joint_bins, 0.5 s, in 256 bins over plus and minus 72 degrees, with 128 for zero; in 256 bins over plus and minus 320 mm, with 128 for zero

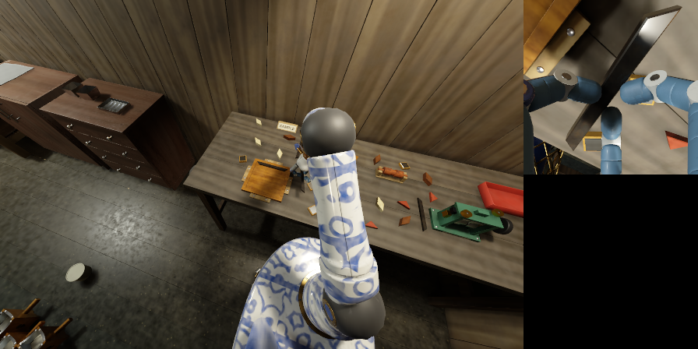R joints -37 45 -25 101 27 40 72, 514 151 868, 1 0 -100, 26 -96 1, 18, tips 0 -17 132, 14 9 132, -15 9 132. Torso joints 570. Base. Camera 7 175 1582, 52 19 -83, 34 -94 0

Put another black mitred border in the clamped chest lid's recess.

107 139 126 120 136 129 166 27 128 128 128 128 128 128 128 128 128 128 128 128 128
